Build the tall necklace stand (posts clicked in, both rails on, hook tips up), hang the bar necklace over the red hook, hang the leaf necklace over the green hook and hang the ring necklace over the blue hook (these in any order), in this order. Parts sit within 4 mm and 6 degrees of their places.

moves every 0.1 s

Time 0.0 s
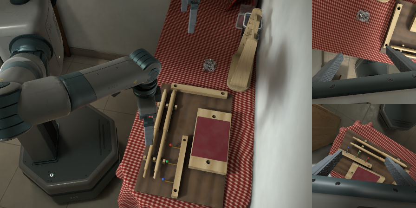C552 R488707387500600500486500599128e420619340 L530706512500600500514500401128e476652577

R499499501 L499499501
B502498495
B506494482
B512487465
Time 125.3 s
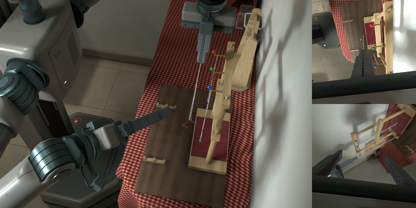C552 R494660363574533559444579526128e375675293 L529660412500600500598500479000e495610489

hold
hold
hold
hold
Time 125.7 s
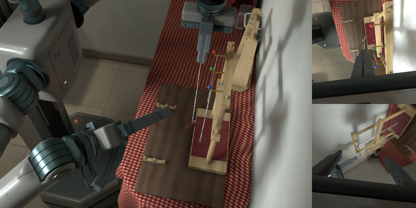C552 R494660363574533559444579526128e375675293 L529660412500600500598500479000e495610489

hold
hold
hold
hold
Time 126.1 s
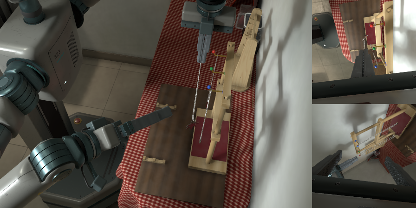C552 R494660363574533559444579526128e375675293 L529660412500600500598500479000e495610489

hold
hold
hold
hold
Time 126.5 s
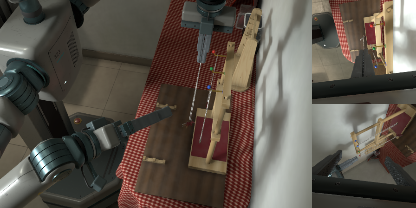C552 R494660363574533559444579526128e375675293 L529660412500600500598500479000e495610489

hold
hold
hold
hold
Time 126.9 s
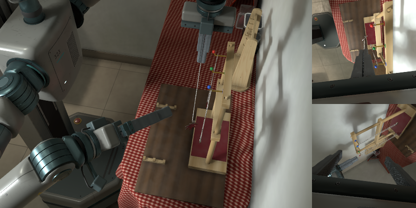C552 R494660363574533559444579526128e375675293 L529660412500600500598500479000e495610489

hold
hold
hold
hold
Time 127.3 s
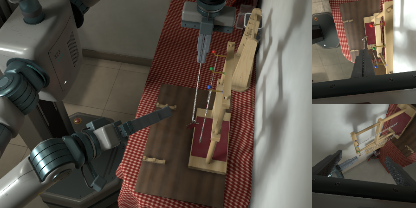C552 R494660363574533559444579526128e375675293 L529660412500600500598500479000e495610489

hold
hold
hold
hold
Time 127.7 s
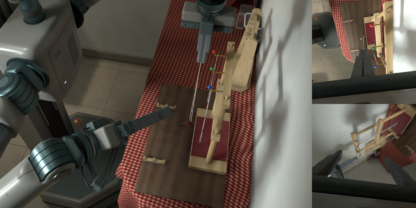C552 R494660363574533559444579526128e375675293 L529660412500600500598500479000e495610489

hold
hold
hold
hold
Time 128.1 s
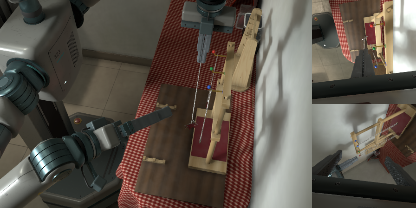C552 R494660363574533559444579526128e375675293 L529660412500600500598500479000e495610489

hold
hold
hold
hold
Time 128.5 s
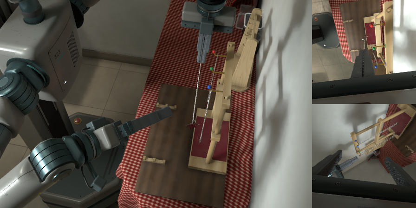C552 R494660363574533559444579526128e375675293 L529660412500600500598500479000e495610489

hold
hold
hold
hold
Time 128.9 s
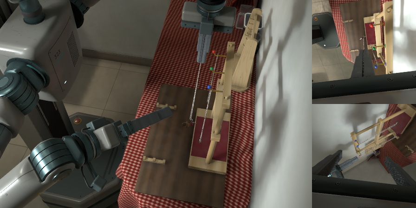C552 R494660363574533559444579526128e375675293 L529660412500600500598500479000e495610489

hold
hold
hold
hold
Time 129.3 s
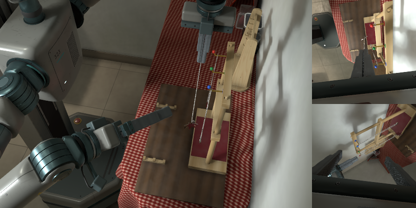C552 R494660363574533559444579526128e375675293 L529660412500600500598500479000e495610489

hold
hold
hold
hold
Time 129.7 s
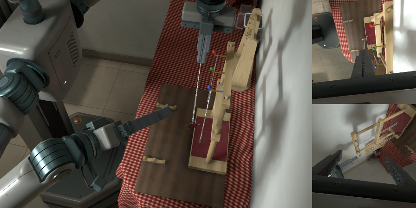C552 R494660363574533559444579526128e375675293 L529660412500600500598500479000e495610489

hold
hold
hold
hold
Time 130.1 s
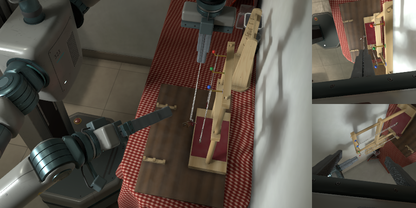C552 R494660363574533559444579526128e375675293 L529660412500600500598500479000e495610489

hold
hold
hold
hold
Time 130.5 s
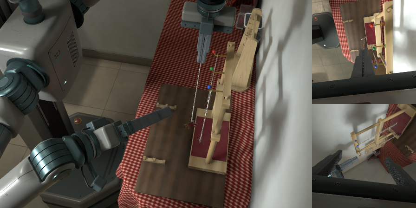C552 R494660363574533559444579526128e375675293 L529660412500600500598500479000e495610489

hold
hold
hold
hold
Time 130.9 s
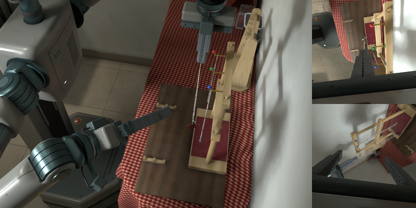C552 R494660363574533559444579526128e375675293 L529660412500600500598500479000e495610489

hold
hold
hold
hold
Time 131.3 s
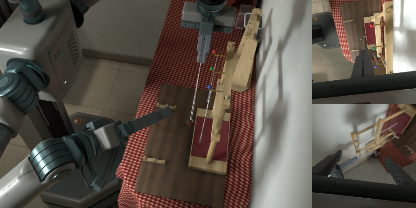C552 R494660363574533559444579526128e375675293 L529660412500600500598500479000e495610489

hold
hold
hold
hold
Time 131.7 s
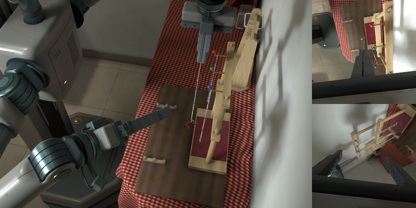C552 R494660363574533559444579526128e375675293 L529660412500600500598500479000e495610489

hold
hold
hold
hold
